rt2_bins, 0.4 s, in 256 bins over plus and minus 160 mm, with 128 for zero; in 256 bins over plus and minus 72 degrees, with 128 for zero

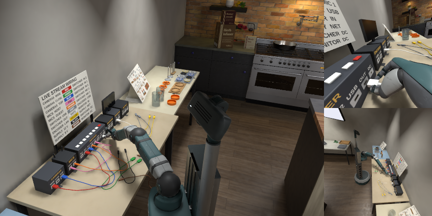R 412 -764 900, 73 -31 -61, -42 -91 -4, 8, tips 15 31 124, 16 62 125, 7 46 62. Base. Camera 238 908 2043, -13 -87 -48, -99 13 3

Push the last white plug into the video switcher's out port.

0 135 127 129 123 130 130 255 129 130 127 128 125 127 128 128 128 128 128 128
